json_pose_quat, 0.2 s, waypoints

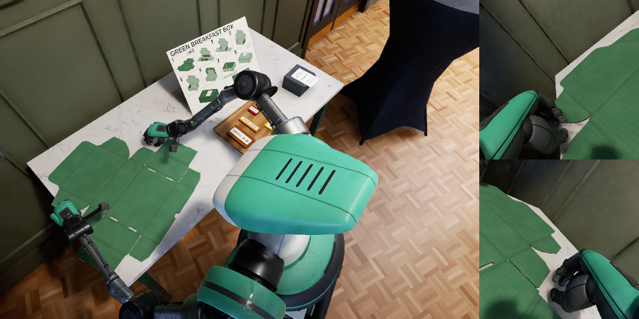R 675 -224 798, 33 9 -94, 91 23 34, 9, tips 15 36 124, 21 60 125, 4 60 125, -12 61 122, -28 63 109. L 750 170 798, 33 -8 -94, -91 24 -34, 9, tips 15 -36 124, 21 -60 126, 4 -60 125, -12 -61 122, -27 -63 109. Base. Camera 41 290 1864, 22 -49 -85, -89 -45 3
{"right": {"position": [0.675, -0.224, 0.798], "rotation": [0.104, 0.603, 0.779, 0.138], "gripper": 0.009, "thumb": [0.015, 0.036, 0.124], "index": [0.021, 0.060, 0.125], "middle": [0.004, 0.060, 0.125], "ring": [-0.012, 0.061, 0.122], "little": [-0.028, 0.063, 0.109]}, "left": {"position": [0.750, 0.170, 0.798], "rotation": [0.108, -0.600, 0.781, -0.137], "gripper": 0.009, "thumb": [0.015, -0.036, 0.124], "index": [0.021, -0.060, 0.126], "middle": [0.004, -0.060, 0.125], "ring": [-0.012, -0.061, 0.122], "little": [-0.027, -0.063, 0.109]}, "base": [0.000, 0.000, 0.000]}

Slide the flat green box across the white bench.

{"right": {"position": [0.660, -0.224, 0.797], "gripper": 0.020, "thumb": [0.015, 0.026, 0.126]}, "left": {"position": [0.735, 0.170, 0.797], "gripper": 0.015, "thumb": [0.016, -0.030, 0.126], "middle": [0.004, -0.060, 0.126]}}
